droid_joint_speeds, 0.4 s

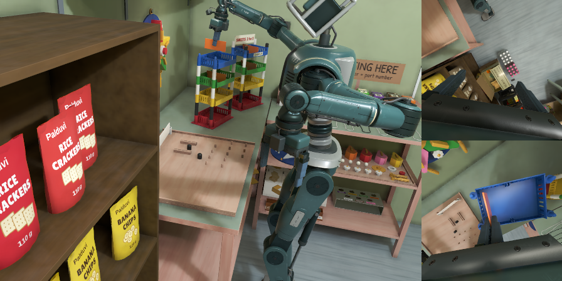R joints 117 55 -94 75 -85 104 38, 521 -391 1261, 15 -4 -99, -30 -95 0, 2. L joints 90 136 -79 120 -84 99 -143, 120 558 1114, 1 0 -100, -80 61 -1, 110. Torso joints 492. Base. Camera 143 1417 1580, 18 -89 -42, -97 -23 7

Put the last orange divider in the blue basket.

[0.02, 0.19, -0.15, -0.13, -0.05, -0.10, -0.29, 1.00, 0.00, 0.00, 0.01, 0.00, 0.00, 0.00, 0.00, 0.00, -0.002, 0.000, 0.000, 0.000]
